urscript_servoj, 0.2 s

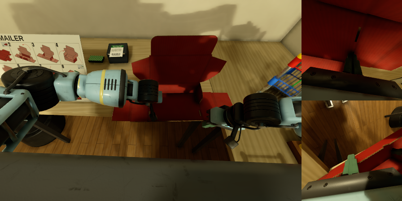R joints 120 62 -122 133 -116 50 -94, 383 -211 860, 21 29 -93, 11 94 31, 0. L joints 98 16 -100 97 -133 78 -87, 519 27 818, 44 2 -90, -5 100 0, 3. Torso joints 434. Base. Head 2 56. Camera 169 3 1333, 56 2 -82, 4 -100 0
servoj([2.0920, 1.0869, -2.1324, 2.3292, -2.0175, 0.8652, -1.6369]) # right
rq_move(255) # right
servoj([1.7173, 0.2804, -1.7535, 1.6971, -2.3292, 1.3585, -1.5234]) # left
rq_move(248) # left
set_torso([0.434])
set_base([0.000, 0.000, 0.0000])
set_head([0.0391, 0.9711])

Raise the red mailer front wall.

servoj([2.1767, 1.1277, -2.2152, 2.2395, -1.7603, 0.8615, -2.0486]) # right
servoj([1.7060, 0.2820, -1.7634, 1.6893, -2.3330, 1.3386, -1.5345]) # left
rq_move(245) # left
